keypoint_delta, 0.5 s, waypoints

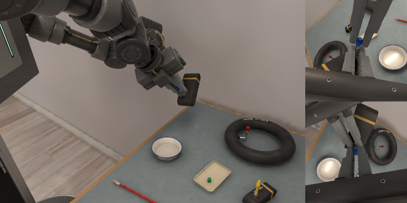R 47 301 573, 50 77 40, 85 -53 -5, 9. L 62 325 592, 40 47 -79, -82 57 -8, 7. Camera 506, -3 52 86, 100 7 0

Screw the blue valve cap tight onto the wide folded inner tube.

R500500500514481516486517485 L499500500506495500496503499
